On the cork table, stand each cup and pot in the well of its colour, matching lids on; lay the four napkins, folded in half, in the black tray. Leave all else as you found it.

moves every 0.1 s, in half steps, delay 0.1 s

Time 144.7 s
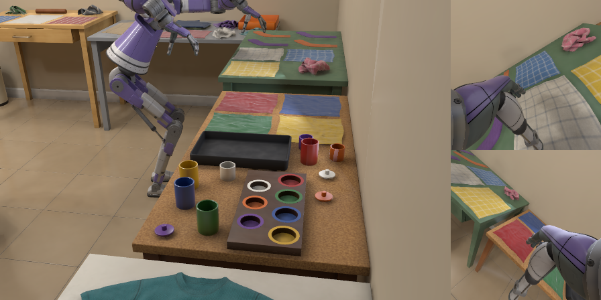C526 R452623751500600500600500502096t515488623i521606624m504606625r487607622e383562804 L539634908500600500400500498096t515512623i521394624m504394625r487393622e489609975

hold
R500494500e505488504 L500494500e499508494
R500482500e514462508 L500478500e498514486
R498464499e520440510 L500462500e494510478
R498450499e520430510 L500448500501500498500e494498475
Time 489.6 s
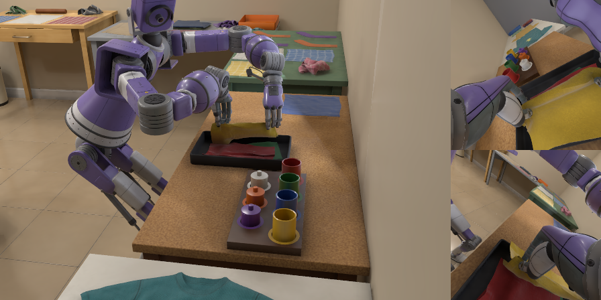C526 R492658634500600500519500598000t517537622i517552625m503543624r487547622e451614548 L535658626500600500501500600000t518457621i521444624m504458623r487453622e514603720

R497516478 L497516480
R497518478 L497516480
R497518480 L497518480
R496518482 L497518480
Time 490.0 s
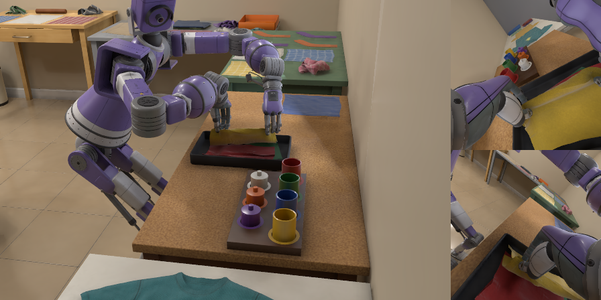C526 R491661630500600500519500598000t517537622i517552625m503543624r487547622e446615546 L535661622500600500501500600000t518457621i521444624m504458623r487453622e514605716

R496518482 L496518482
R496516482 L496516482
R498516483 L496516482e499502484
R497518480 L498518483
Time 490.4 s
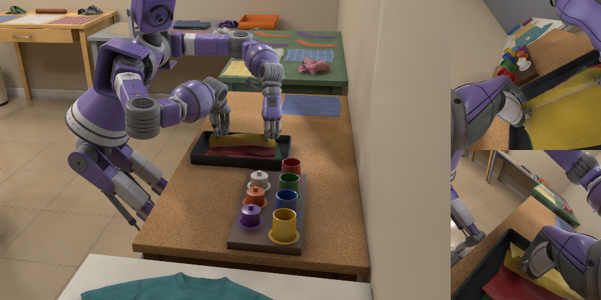C526 R490665626500600500519500598000t517537622i517552625m503543624r487547622e442615545 L534665618500600500501500600000t518457621i521444624m504458623r487453622e514607712

R497518480 L498518483
R496518482 L496518482
R496518482 L496518482
R498518483 L497518480
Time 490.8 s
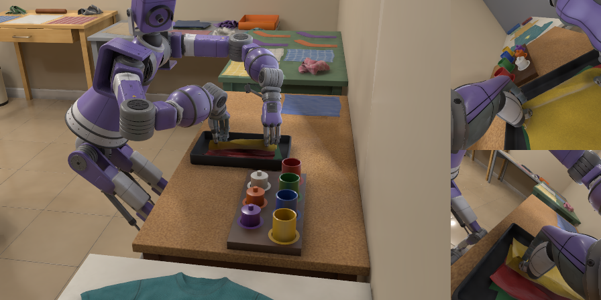C526 R490668622500600500519500598000t517537622i517552625m503543624r487547622e439616544 L533669614500600500501500600000t518457621i521444624m504458623r487453622e514609708

R498518483 L499516482
R498514486 L498514486
R498510489 L497510490
R499506494 L499506494
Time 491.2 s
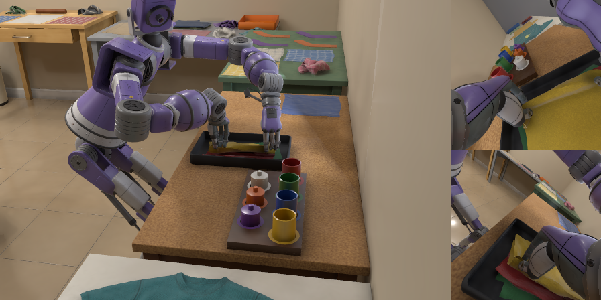C526 R489672619500600500519500598000t517537622i517552625m503543624r487547622e436616543 L533672611500600500501500600000t518457621i521444624m504458623r487453622e513611705

hold
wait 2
Rt501521491i503485493m501498497r500502500 Lt500485493i499512495m501501498r500498500
Rt500507497i503498498m500509500r500507500 Lt498499499i500501499m500490501r500493500
Rt498490502i503514501m499523503r499518500 Lt497515503i500488501m500475503r499476502
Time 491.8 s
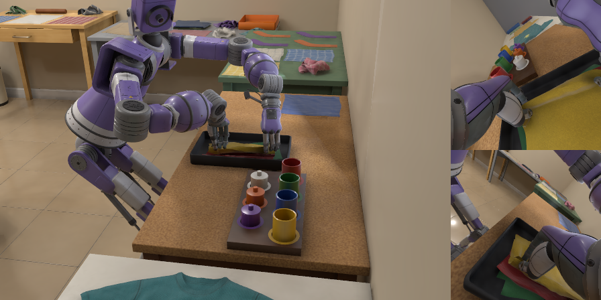C526 R489672619500600500519500598000t518537622i518553625m503544623r487548622e435616543 L533672611500600500501500600000t518457621i520444624m504457623r487452622e513612704

Rt497484502i502516500m500526502r500519500 Lt496522503i501485501m500474502r499478500
Rt498481503i502519501m501519501r501513500 Lt497522503i501485501m501481501r501484499
Rt499490501i501510500m501510499r501509500 Lt499511501i500493500m500490500r501493498
Rm501504500r500506500 Li500498500m500496500
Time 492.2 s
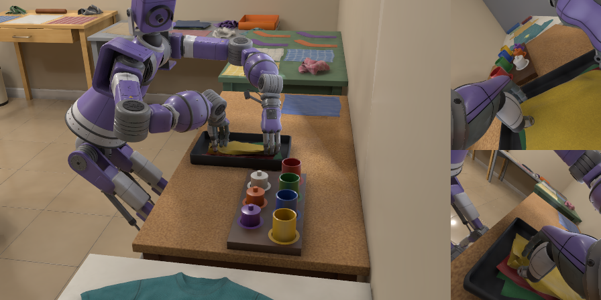C526 R489672619500600500519500598029t515525624i521568625m503569625r487567622e435616543 L533672611500600500501500600029t515475624i521430625m504432625r487430622e513611704

hold
hold
hold
R498496499 L498498499
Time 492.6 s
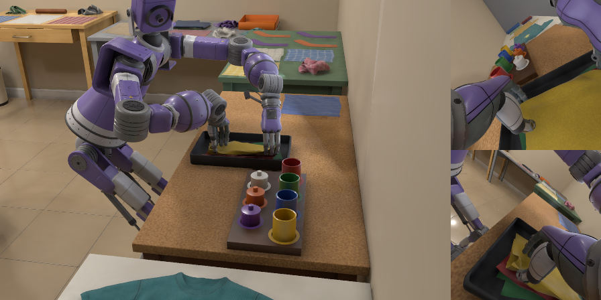C526 R489672619500600500519500598037t515521624i521572625m504573625r487572622e435616543 L533672611500600500501500600036t515479624i521428625m504428625r487427621e513611704

R498490496 L498490496
R499484494e497486498 L499484494
R500482493 L498482493
R499480494 L498482493
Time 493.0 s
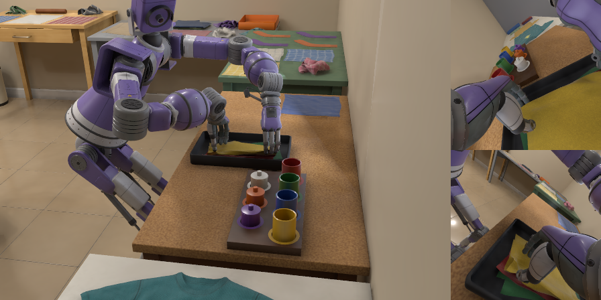C526 R489669618500600500519500598037t515521624i521572625m504573625r487573622e434614543 L533670610500600500501500600036t515479624i521428625m504428625r487427621e513610703

R498480493 L499480494
R499478494 L501478496
R498474496 L501474496e500480497
R500468497 L500466497
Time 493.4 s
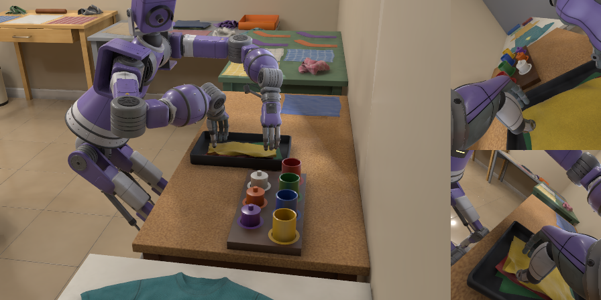C526 R489665617500600500519500598037t515521624i521572625m504573625r487573622e433613543 L532666609500600500501500600036t515479624i521428625m504428625r487427621e513609703

R501458498 L498458499
R500454500 L500454500
R499456502 L500456500
R500464500 L500462500
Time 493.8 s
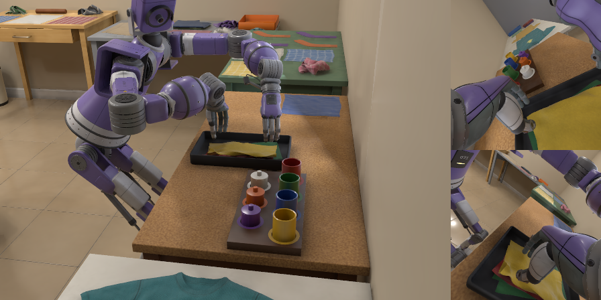C526 R489657616500600500519500598037t515521624i521572625m504573625r487573622e433611542 L532657608500600500501500600036t515479624i521428625m504428625r487427621e513604703

R500474500 L500474500
R500486500 L500486500
hold
L500498500
